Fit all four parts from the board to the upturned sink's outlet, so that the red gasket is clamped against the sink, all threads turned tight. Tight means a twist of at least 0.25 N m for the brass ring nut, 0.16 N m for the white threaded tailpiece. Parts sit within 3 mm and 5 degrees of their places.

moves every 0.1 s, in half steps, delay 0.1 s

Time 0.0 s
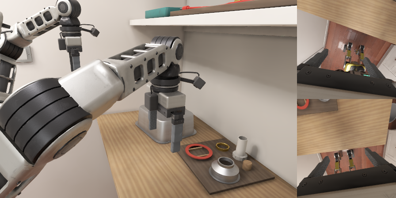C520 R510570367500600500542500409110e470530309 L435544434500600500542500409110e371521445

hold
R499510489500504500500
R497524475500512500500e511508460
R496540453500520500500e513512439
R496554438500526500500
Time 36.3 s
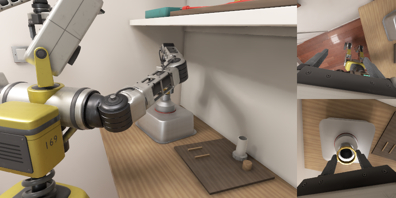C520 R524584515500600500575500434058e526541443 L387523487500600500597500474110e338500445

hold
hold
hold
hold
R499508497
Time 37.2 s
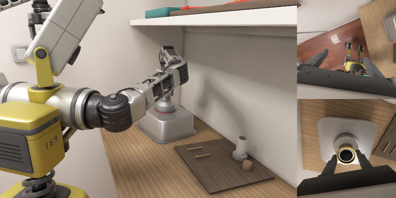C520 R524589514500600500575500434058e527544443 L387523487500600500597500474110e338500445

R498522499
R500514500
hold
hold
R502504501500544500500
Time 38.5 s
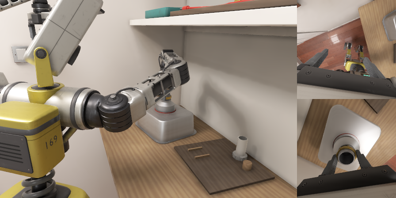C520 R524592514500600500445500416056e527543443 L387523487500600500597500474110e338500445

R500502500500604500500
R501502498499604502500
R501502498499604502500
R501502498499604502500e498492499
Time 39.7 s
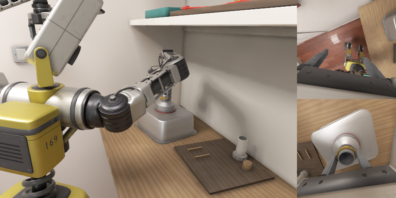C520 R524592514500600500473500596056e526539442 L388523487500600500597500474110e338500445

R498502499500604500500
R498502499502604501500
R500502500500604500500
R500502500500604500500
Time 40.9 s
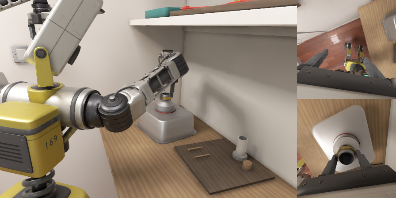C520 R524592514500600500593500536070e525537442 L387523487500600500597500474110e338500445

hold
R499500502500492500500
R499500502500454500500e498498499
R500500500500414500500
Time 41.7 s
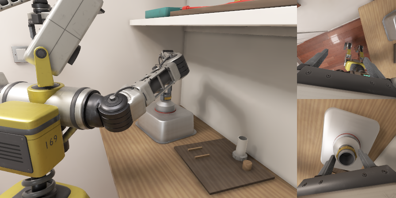C520 R524592514500600500534500594070e526539442 L388523487500600500597500474110e338499445

R501500498500392500500
R500500500500394500500
R500500500502394501500
R500500500502394501500
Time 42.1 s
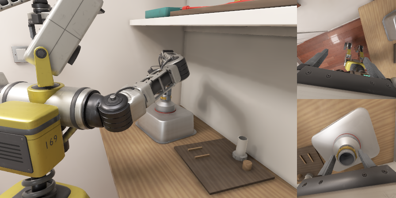C520 R524592514500600500463500593070e526540442 L387523487500600500597500474110e338499445

R500500500501394498500e500500500
R500498500501392498500
R500498500500392500500
R500500500500394500500
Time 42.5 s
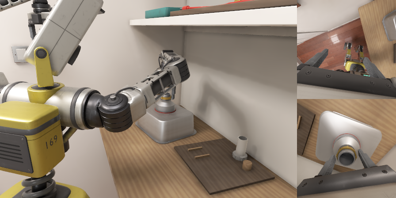C520 R524592514500600500404500527070e527541442 L387523487500600500597500474110e338500445

R499500502500394500500
R500500500500392500500
R500500500500392500500
R500500500500394500500
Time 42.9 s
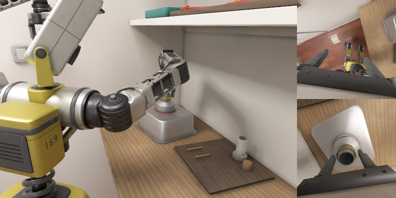C520 R524592514500600500415500448070e527543443 L387523487500600500597500474110e338500445

R500500500502394501500
R500500500500394500500e499498497
R500500500500394500500
R500498500500392500500
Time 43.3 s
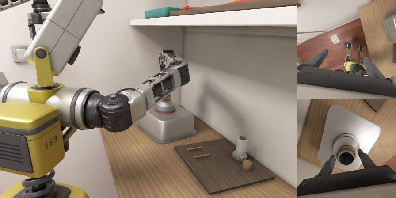C520 R524592514500600500480500402070e527544443 L387523487500600500597500474110e338500445

R503500499500392500500
R500500500500394500500
R500500500500394500500
R500500500500392500500
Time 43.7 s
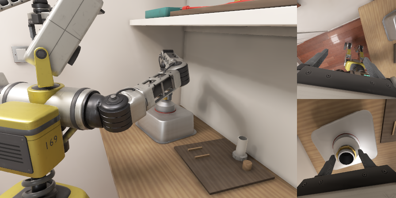C520 R524592514500600500558500418070e528545443 L387523487500600500597500474110e338500445

R500500500500394500500
R500500500502402501500
R500500500500438500500
R500500500500478500500
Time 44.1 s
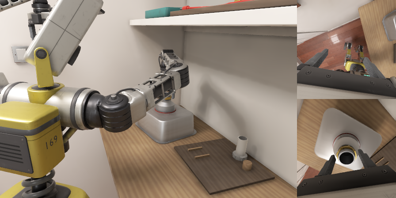C520 R524592514500600500598500479070e528546443 L387523487500600500597500474110e338500445

hold
R500500500500500500493
hold
R500500500500502500493
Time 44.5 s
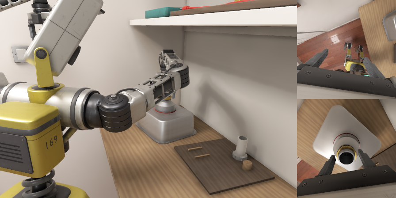C520 R524592514500600500599500484063e528546443 L387523487500600500597500474110e338500445

hold
R500500500500500500493
hold
R500500500500508500500
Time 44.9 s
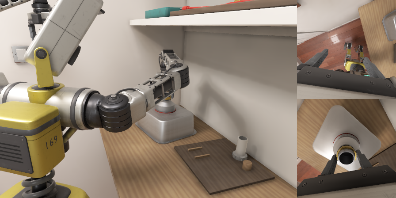C520 R524592514500600500599500483059e528546443 L387523487500600500597500474110e338500445

R500500500500546500500e499490497
R500500500500586500500
R500500500500604500500
R500500500500608500500
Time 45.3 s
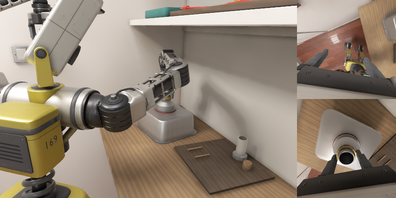C520 R524592514500600500582500443059e528545443 L387523487500600500597500474110e338500445

R500500500500608500500
R500500500500608500500
R500500500500608500500
R500500500499608502500
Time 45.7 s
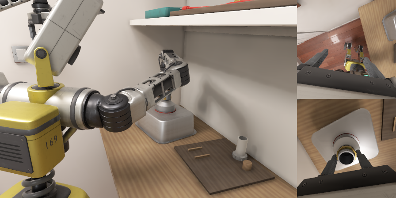C520 R524592514500600500513500401059e528544443 L387523487500600500597500474110e338500445

R500500500499608502500
R500500500500608500500e498492499
R500500500498608499500
R500500500498608499500
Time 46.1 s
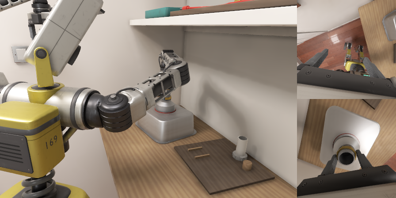C520 R524592514500600500436500423059e527543443 L387523487500600500597500474110e338500445

R500500500499608502500
R500500500499608502500
R500500500499608502500e496490498
R500500500500608500500
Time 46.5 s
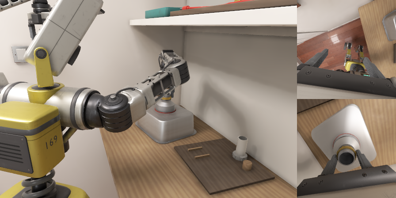C520 R524592514500600500400500495059e527542442 L387523487500600500597500474110e338500445

R500500500500608500500
R500500500499608502500
R500500500500608500500
R500500500500608500500
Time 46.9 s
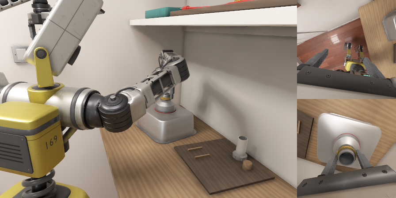C520 R524592514500600500429500570059e526540442 L387523487500600500597500474110e338500445

R500500500500608500500
R500500500500608500500
R498500499500608500500e496488498
R498500499500608500500
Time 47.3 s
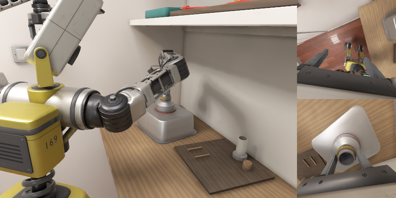C520 R524592514500600500504500600059e526539442 L387523487500600500597500474110e338500445

R500500500500608500500
R500500500500608500500
R500500500500608500500
R500500500500600500500
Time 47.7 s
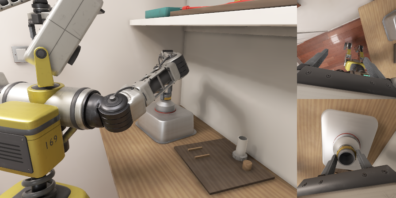C520 R524592514500600500569500572059e525538442 L387523487500600500597500474110e338500445

R500500500500562500500
R500500500500522500500
hold
hold
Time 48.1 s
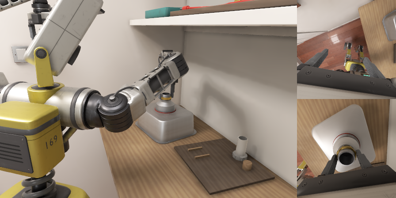C520 R524592514500600500595500532059e525537442 L387523487500600500597500474110e338500445

R500500500500500500511
hold
hold
hold
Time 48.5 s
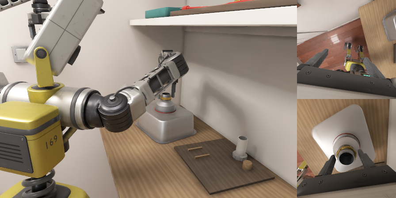C520 R524592514500600500595500531070e525537442 L387523487500600500597500474110e338500445

R500500500500492500500
R500500500500454500500
R500500500500414500500e501502498
R500500500500396500500
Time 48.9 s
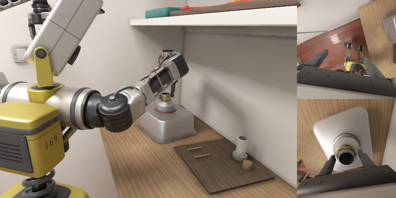C520 R524592514500600500579500562070e525537442 L387523487500600500597500474110e338500445

R500500500500392500500
R500502500500392500500
R500500500502392501500
R500500500500392500500
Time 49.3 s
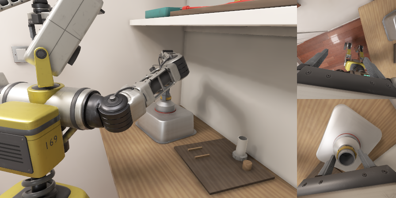C520 R524593514500600500518500598070e526539442 L387523487500600500597500474110e338500445

R500500500500392500500
R500500500500392500500
R500500500500392500500
R500500500501392498500e501500498
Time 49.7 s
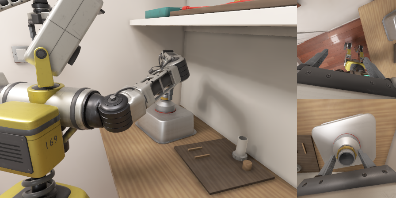C520 R524592514500600500440500580070e527541442 L387523487500600500597500474110e338500445

R500500500502392501500
R500500500500392500500
R500500500500392500500
R500500500500392500500
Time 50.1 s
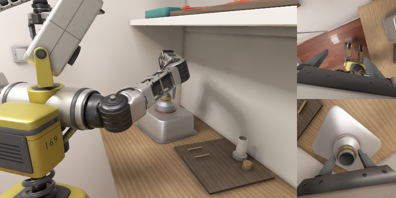C520 R524592514500600500400500499070e527542442 L387523487500600500597500474110e339500445

R500500500500392500500
R500500500500392500500
R500500500500392500500
R500500500502392501500e503500499
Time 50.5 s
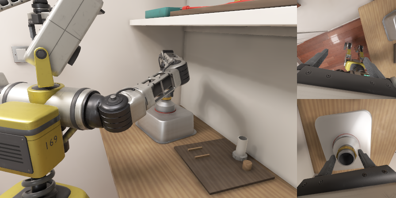C520 R524592514500600500426500433070e527543443 L387523487500600500597500474110e339500445

R500500500502394501500
R500500500500394500500
R500502500500392500500
R500500500500392500500
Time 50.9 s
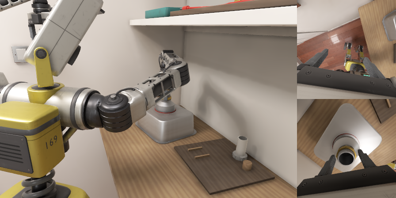C520 R524593514500600500509500400070e528544443 L387523487500600500597500474110e338500445

R500500500501392498500
R500500500500392500500
R500500500500392500500
R500500500500392500500
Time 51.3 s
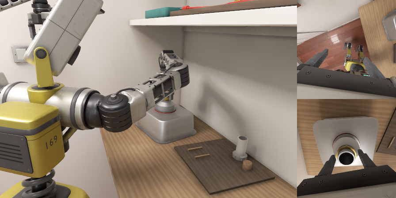C520 R524592514500600500573500432070e528545443 L387523487500600500597500474110e338500445

R500500500500400500500e498494499
R500500500500438500500
hold
R500500500500496500500
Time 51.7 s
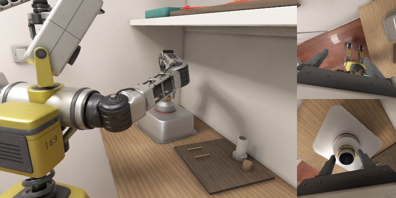C520 R524592514500600500599500483070e528545443 L387523487500600500597500474110e338500445

R500500500500500500493
hold
hold
hold
hold
